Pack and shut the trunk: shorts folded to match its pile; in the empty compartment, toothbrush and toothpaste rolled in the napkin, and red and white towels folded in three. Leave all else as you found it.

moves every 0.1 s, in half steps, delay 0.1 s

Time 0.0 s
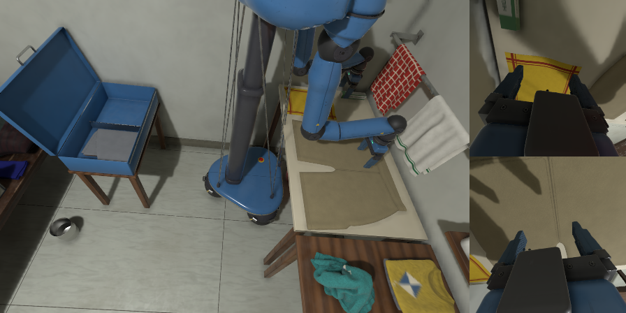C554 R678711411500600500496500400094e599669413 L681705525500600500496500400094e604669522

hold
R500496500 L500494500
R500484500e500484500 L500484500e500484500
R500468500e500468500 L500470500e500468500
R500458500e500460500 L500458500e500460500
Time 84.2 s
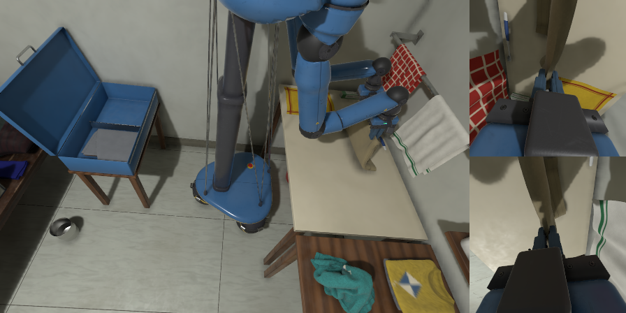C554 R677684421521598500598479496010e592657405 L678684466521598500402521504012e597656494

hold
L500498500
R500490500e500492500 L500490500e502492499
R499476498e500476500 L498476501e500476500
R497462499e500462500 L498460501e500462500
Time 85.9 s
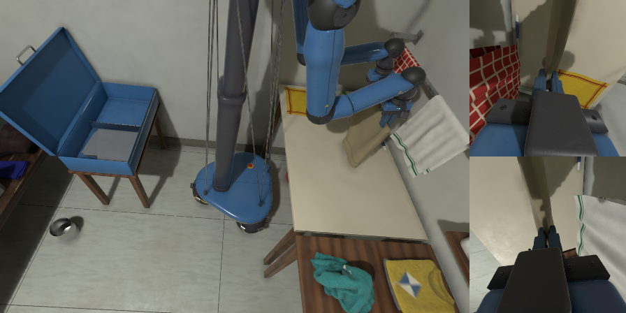C554 R677664421521598500598479496010e592637405 L678664467521598499402521504012e597636494

hold
hold
hold
hold
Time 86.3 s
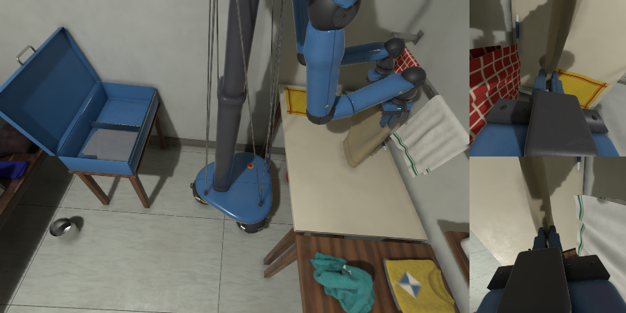C554 R677664421521598500598479496010e592637405 L678664467521598499402521504012e597636494

hold
hold
hold
hold
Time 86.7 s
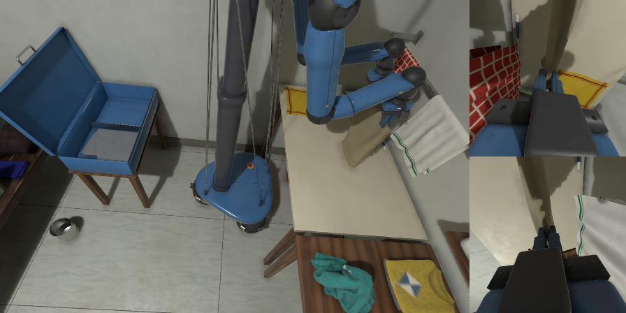C554 R677664421521598500598479496010e592637405 L678664467521598499402521504012e597636494

hold
hold
hold
hold
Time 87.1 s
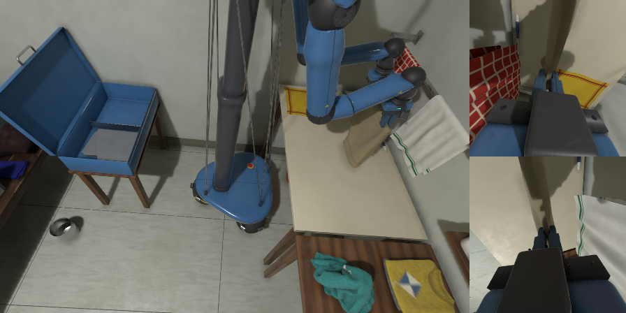C554 R677664421521598500598479496010e592637405 L678664467521598499402521504012e597636494

hold
hold
hold
hold
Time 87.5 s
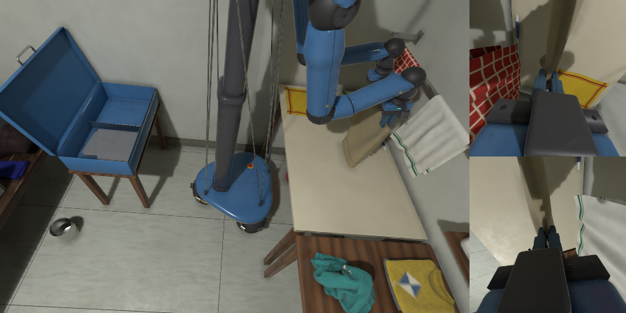C554 R677664421521598500598479496010e592637405 L678664467521598499402521504012e597636494

hold
hold
hold
hold
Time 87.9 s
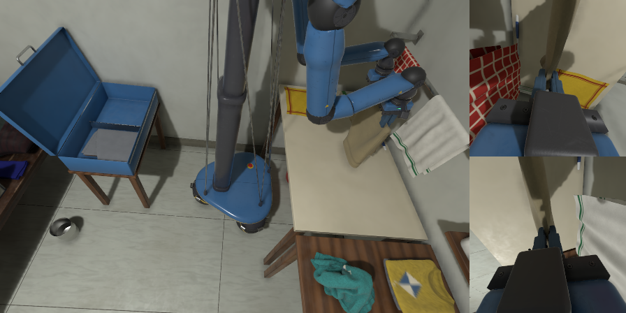C554 R677664421521598500598479496010e592637405 L678664467521598499402521504012e597636494

hold
hold
hold
hold
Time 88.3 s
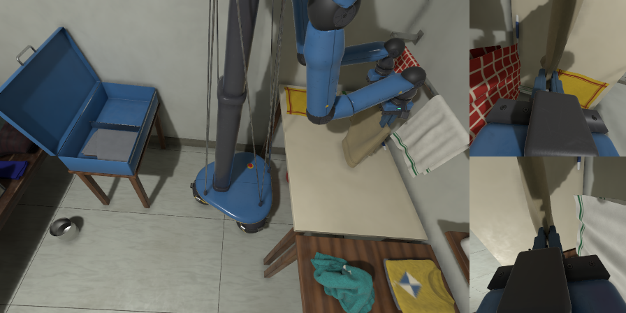C554 R677664421521598500598479496010e592637405 L678664467521598499402521504012e597636494

hold
hold
hold
hold
B497499503
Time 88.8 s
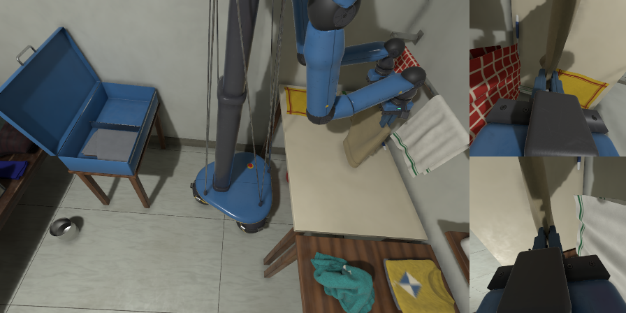C554 R677664421521598500598479496010e592637405 L678664467521598499402521504012e597636494

B489496508
B480491514
B471487520
B463483526
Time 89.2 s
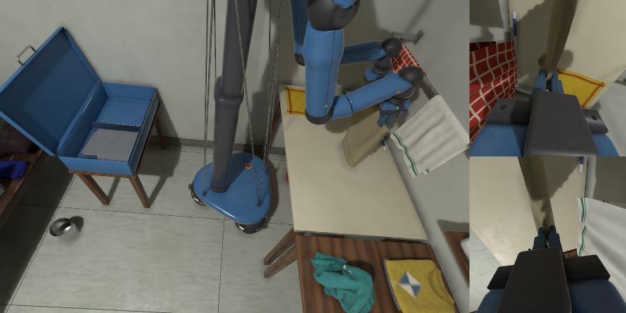C554 R673665423520598500598480500010e586637404 L673665469520598500402520500012e587636493

B456480530
B451478534
B448476537
B446475539
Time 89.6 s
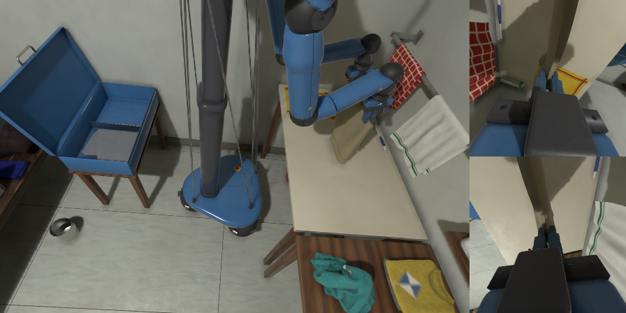C554 R656664426521598502597479508010e574637400 L652664471521598502403521492012e568636489

B446475539
B448476538
B451477535
B455479532
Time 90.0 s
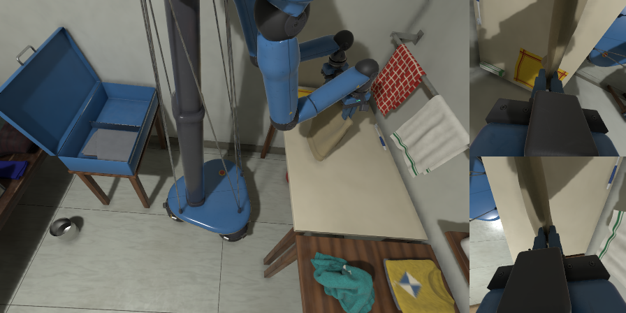C554 R632664429520598505596479521009e552637391 L622664473521598505404521479012e533636479

B461482528
B469486522
B477491516
B487495509
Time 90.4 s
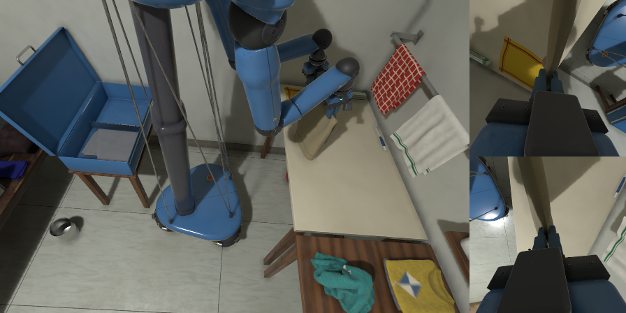C554 R617663428520598507594479528009e542637386 L603663471520598507406521472012e517636471

hold
B499500501
B498500503
B497500504
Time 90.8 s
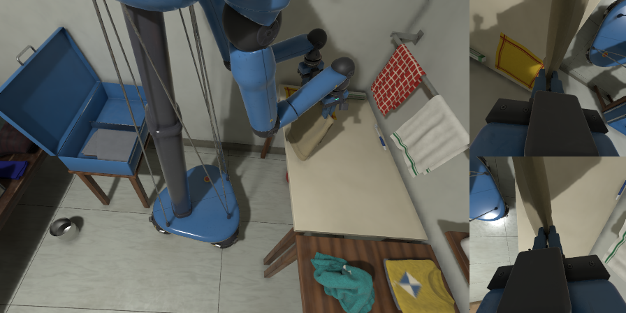C554 R615664429520598507593479529009e541637385 L602664472520598507407521471012e515636471

B496501505
B495501506
B494500508
B493500509
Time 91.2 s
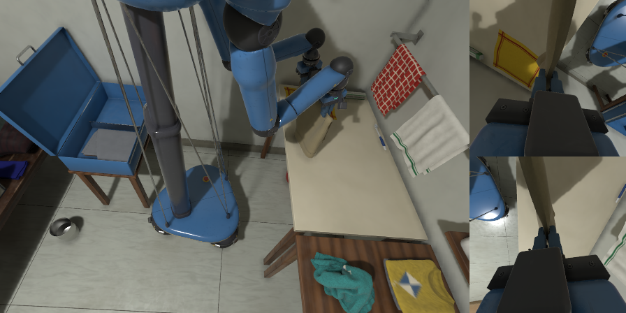C554 R613664430520598507593479531009e539637386 L598664474520598507407521469012e512636471

B492501510
B492501511
B491501512
B491501513
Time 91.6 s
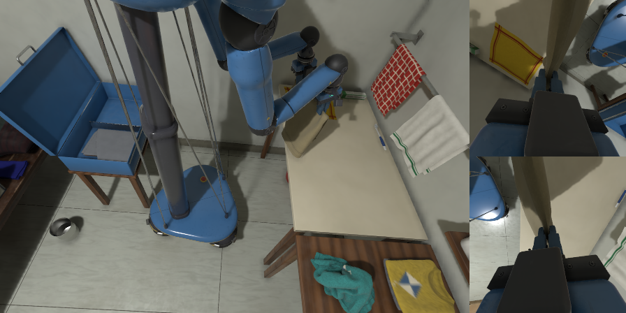C554 R610664434519598508592479533009e537637387 L594664477519598507408521466012e508636471

B490501513
B490501513
B489501513
L500498500 B490501514
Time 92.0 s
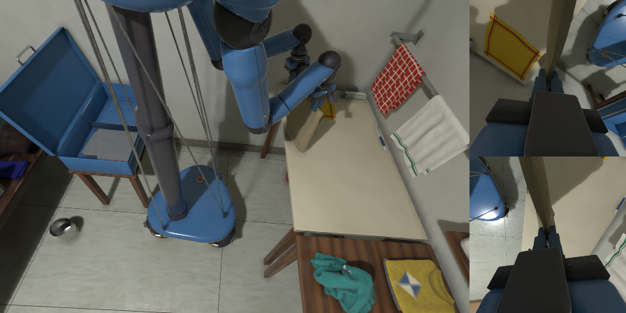C554 R604664438519598509590479538009e533637389 L586664481519598508410521462012e500636471

B490501514
B490501513
B490501512
B491501512
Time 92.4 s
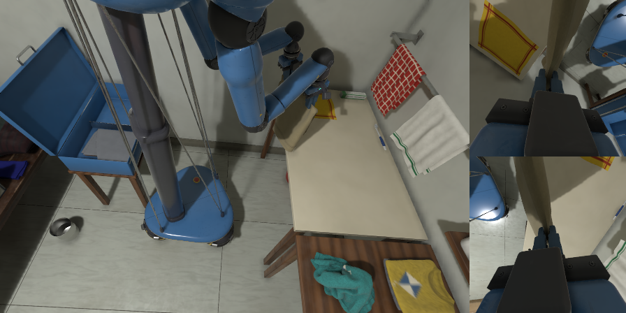C554 R598664443519598509589479541009e530637390 L579664484519598509411521458012e493636471

B492501512
B492501511
B493501510
B494501508
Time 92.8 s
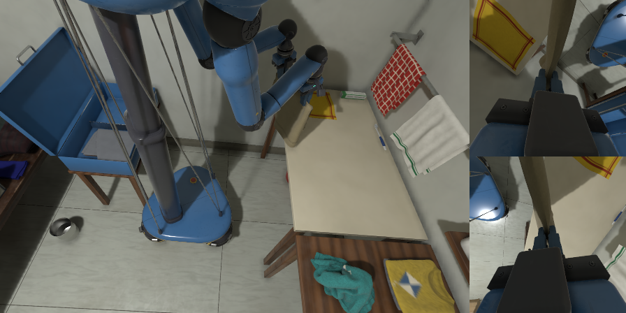C554 R593664446518598510587479544009e527637391 L573664487518598510413521455012e488636471

B495501507
B495501506
B496500505
hold
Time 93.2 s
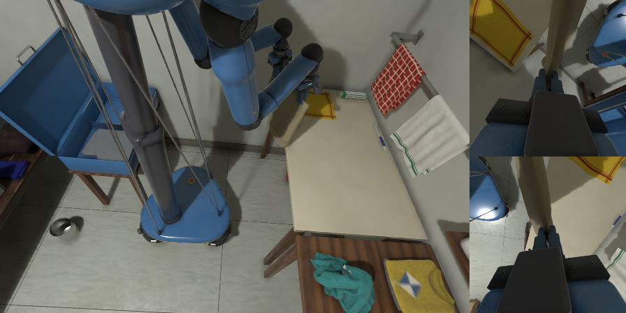C554 R591664448518598510586479546009e526637391 L569664488518598510414521454012e485636471

B499500501
hold
hold
hold
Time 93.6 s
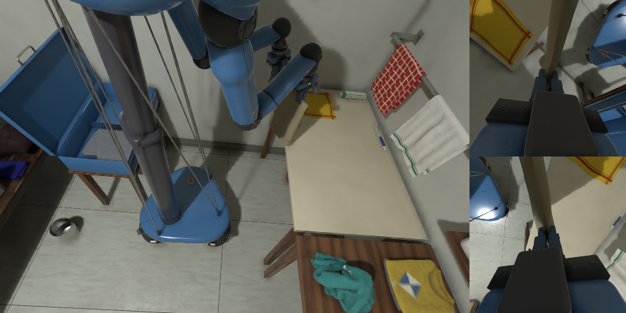C554 R590664448518598510586479547009e525637391 L568664488518598510414521453012e484636471

hold
hold
hold
hold
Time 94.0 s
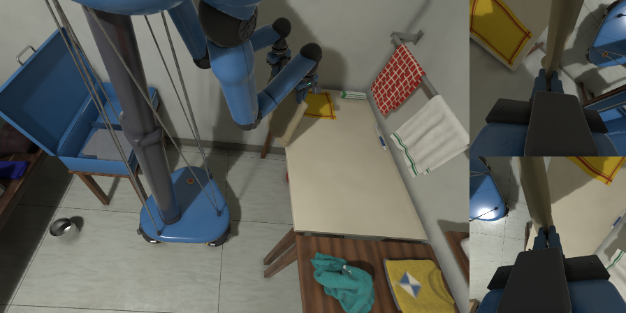C554 R590664448518598510586479547009e525637391 L568664488518598510414521453012e484636471

hold
hold
hold
hold
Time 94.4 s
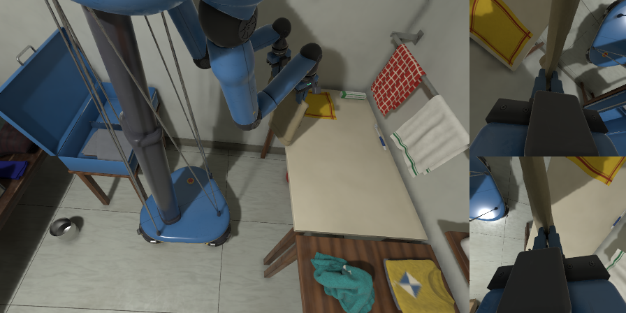C554 R590664448518598510586479547009e525637391 L568664488518598510414521453012e484636471

hold
hold
hold
hold
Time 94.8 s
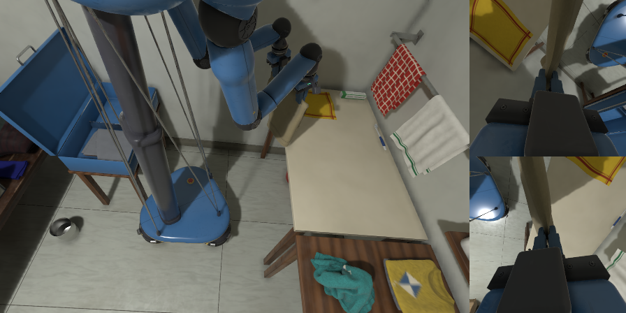C554 R590664448518598510586479547009e525637391 L568664488518598510414521453012e484636471

hold
hold
hold
hold
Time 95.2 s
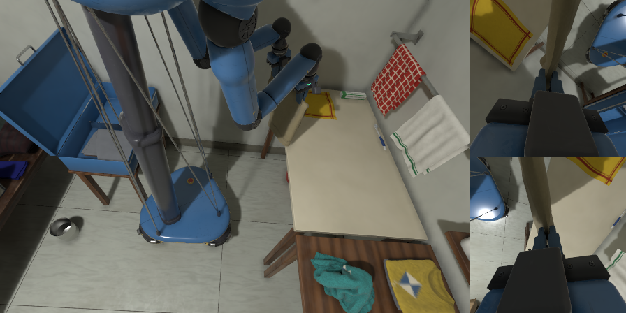C554 R590664448518598510586479547009e525637391 L568664488518598510414521453012e484636471

hold
hold
hold
hold
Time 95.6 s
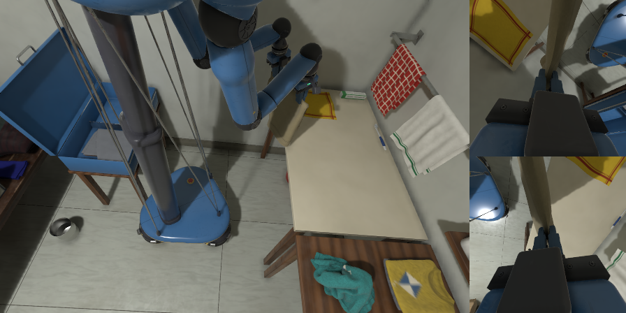C554 R590664448518598510586479547009e525637391 L568664488518598510414521453012e484636471

hold
B499497501
B496490502
B492480503
B489471505
B486465506
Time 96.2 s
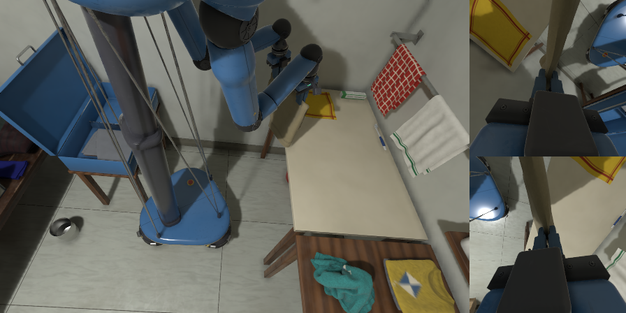C554 R590664446518598510586479547009e526637387 L568664486518598510414521453012e484636466

B484461507
B484458507
B484457508
B484459508
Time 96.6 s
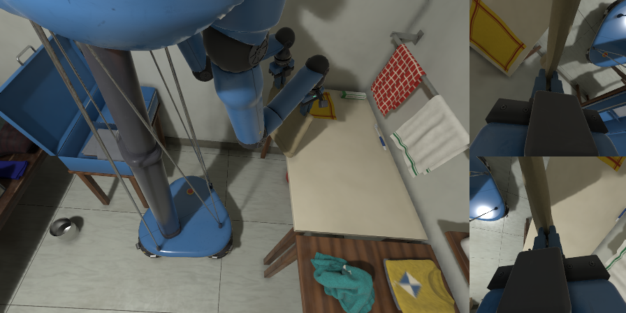C554 R592664426518598511585479549009e530637365 L569663465518598511416521451012e486636443

B486464507
B489470505
B491477504
B494486502
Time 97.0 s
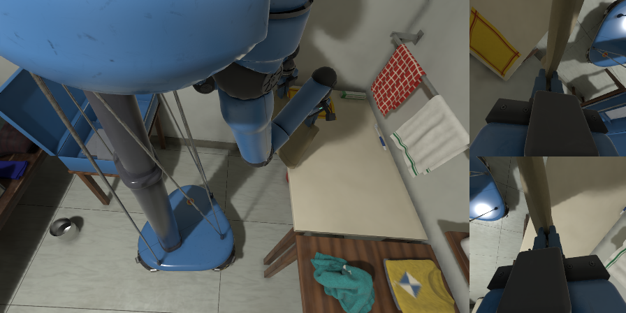C554 R594664413518598512584479551009e532637354 L571663452518598511416521449012e487636431

B497495502
B496501507
B489505516
B481507527
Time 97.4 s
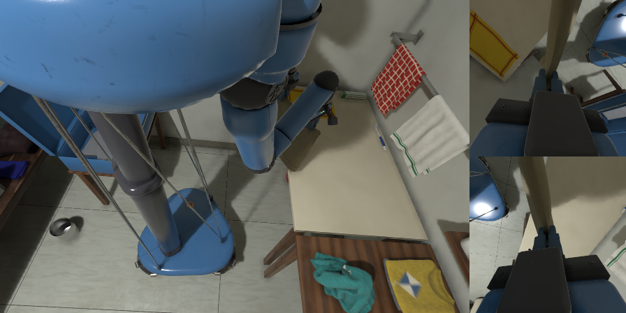C554 R593664412517598512583479552009e531637352 L569664451517598512417521448012e484636428

B474508538
B468510548
B462512556
B457513562
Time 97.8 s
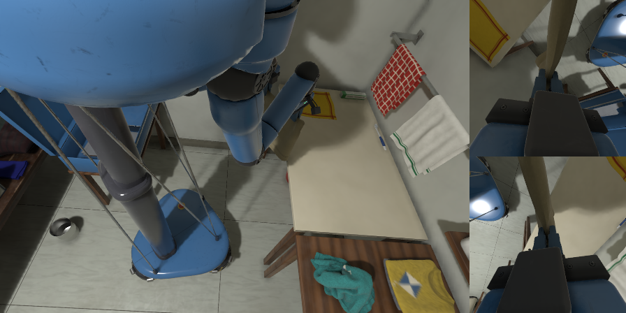C554 R573664425516598514575479562009e518637357 L544664460516598514425521437012e461636426

B454514569
B451514573
B449514575
B448515576
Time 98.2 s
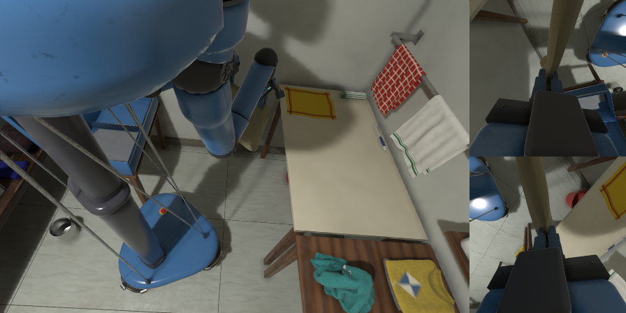C554 R536664440512598516560479577009e497637362 L500664468513598516440521423012e426636415

B449515576
B450514574
B453514570
B457513564
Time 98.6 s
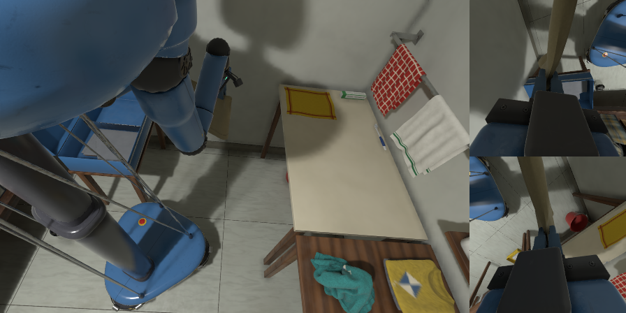C554 R494664446508598519540479589009e475637361 L452664465509598519460521411012e393636397

B462511557
B468510549
B474509540
B480507530
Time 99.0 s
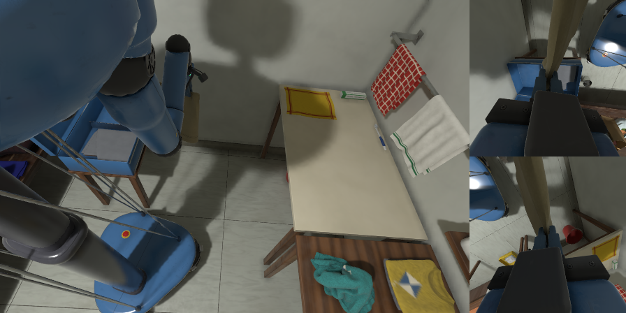C554 R464664444505598521525479594009e460637358 L420663456505598520475521405008e374636381

B487504519
B496502508
B503505506
B510511514
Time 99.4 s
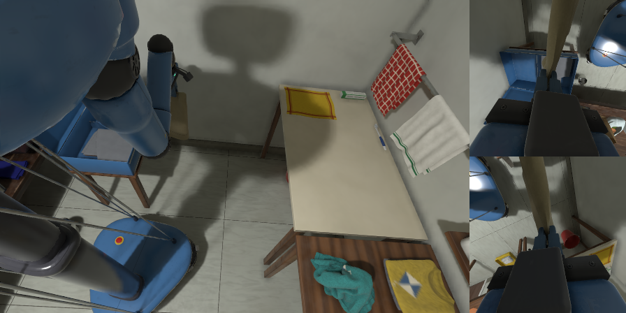C554 R455663443504598521520479596009e457637357 L410663452504598521480521404008e370636377

B517519525
B523527534
B526533541
B528536546
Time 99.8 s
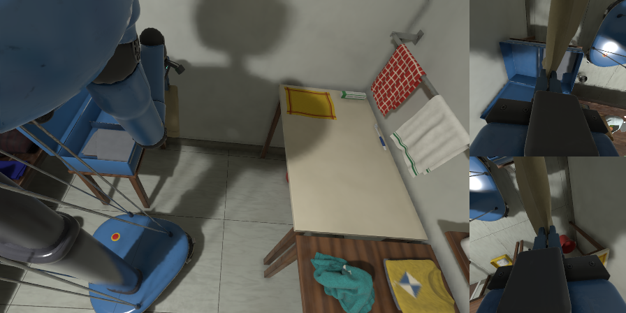C554 R437664457501598521512479597009e443637375 L392663463502598521488521403008e354636385

B529536547
B528534544
B525531540
B520525533
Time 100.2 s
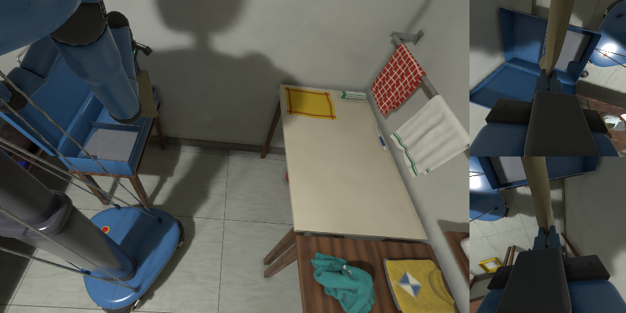C554 R406664475500598521499479598009e426637391 L360664475500598521501521402008e337636392

B514517523
B508509513
hold
hold
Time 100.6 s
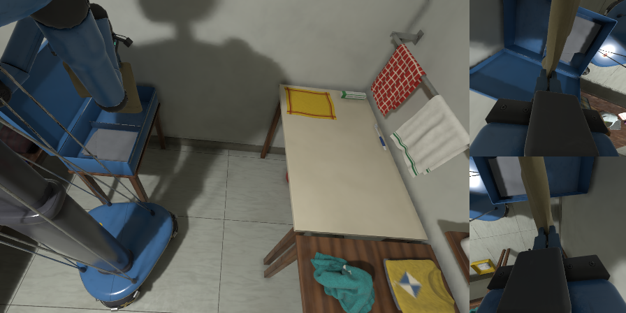C554 R387664483498598521492479598009e414637401 L341664479499598521508521403008e325636395

hold
hold
hold
hold
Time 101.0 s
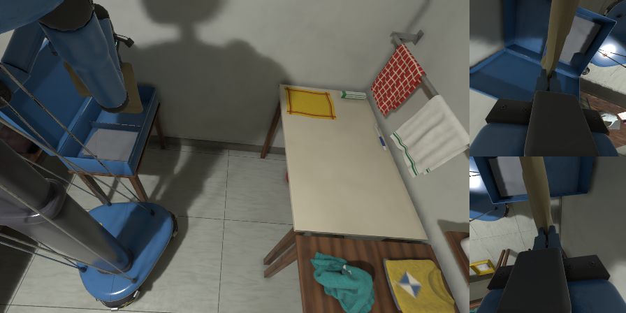C554 R389664482497598521492479597009e414637400 L344663478498598521508521403008e325636395

hold
hold
hold
hold
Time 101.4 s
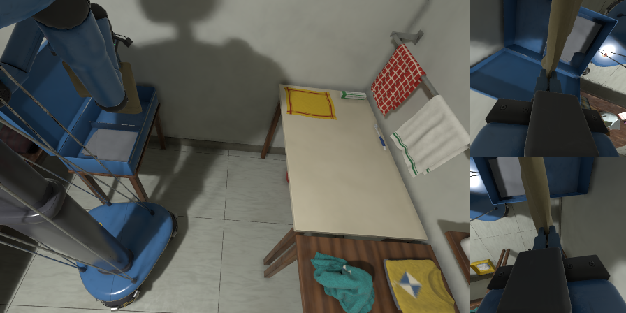C554 R388664483498598521492479597009e414637401 L342664479498598521508521403008e325636395

hold
hold
hold
hold
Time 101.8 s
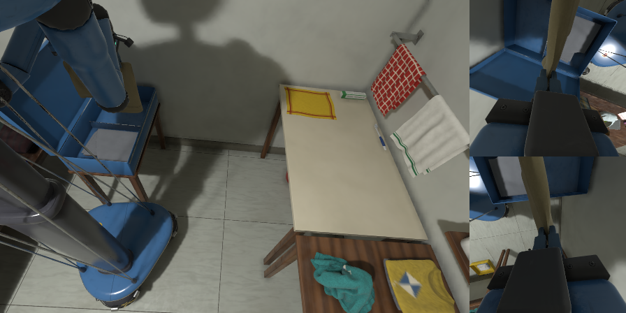C554 R388664483498598521492479597009e414637401 L343664479498598521508521403008e325636395

hold
hold
hold
hold
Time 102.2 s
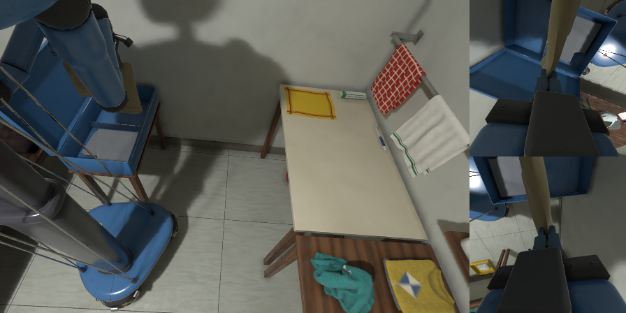C554 R388664483498598521492479597009e414637401 L343664479498598521508521403008e325636395

hold
hold
hold
hold
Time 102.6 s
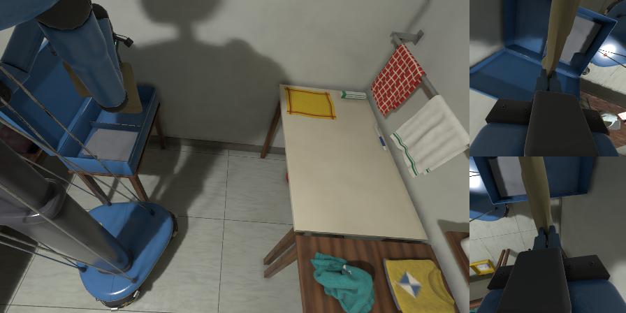C554 R388664483498598521492479597009e414637401 L343664479498598521508521403008e325636395

hold
hold
hold
hold
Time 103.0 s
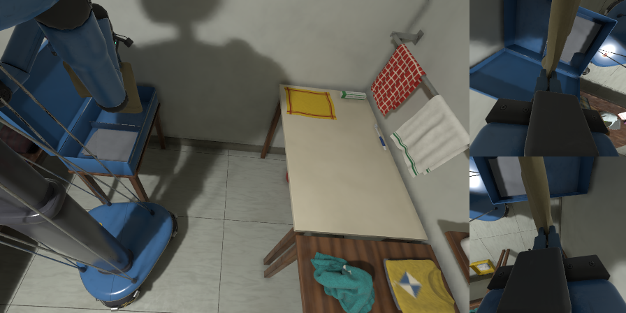C554 R388664483498598521492479597009e414637401 L343664479498598521508521403008e325636395

hold
hold
hold
hold
